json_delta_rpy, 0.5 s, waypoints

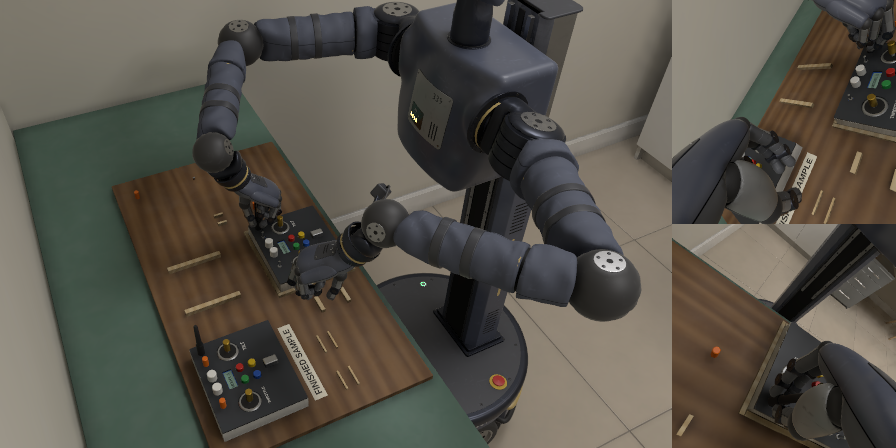R 468 -71 67, 16 -2 -99, -98 7 -16, 4, tips 12 38 124, 24 56 125, 6 57 126, -10 41 60, -21 40 54. L 456 214 138, 0 0 -100, -81 59 0, 23, tips 15 -28 125, 23 -66 126, 7 -66 125, -10 -40 66, -22 -39 60. Base. Camera 764 894 1018, -32 -64 -69, -90 44 1

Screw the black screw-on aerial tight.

{"right": {"position": {"x": -0.2, "y": -0.6, "z": 0.3}, "rotation": {"roll": 0.6, "pitch": 0.3, "yaw": -63.6}, "grip": 0.00, "thumb": {"thumb_x": 7.4, "thumb_y": 19.7, "thumb_z": -7.9}, "index": {"index_x": -2.3, "index_y": -6.7, "index_z": -2.9}, "middle": {"middle_x": -0.1, "middle_y": -12.4, "middle_z": -6.7}, "ring": {"ring_x": -0.9, "ring_y": 1.6, "ring_z": -3.3}, "little": {"little_x": -0.3, "little_y": 1.0, "little_z": -2.9}}, "left": {"position": {"x": 0.1, "y": -0.4, "z": 0.8}, "grip": 0.23, "thumb": {"thumb_x": 0.0, "thumb_y": -0.1, "thumb_z": 0.0}, "index": {"index_x": 0.0, "index_y": -0.7, "index_z": 0.1}, "middle": {"middle_x": -0.1, "middle_y": -0.9, "middle_z": 0.0}, "ring": {"ring_x": -0.1, "ring_y": 0.0, "ring_z": -0.6}, "little": {"little_x": 0.2, "little_y": 0.0, "little_z": 0.1}}}
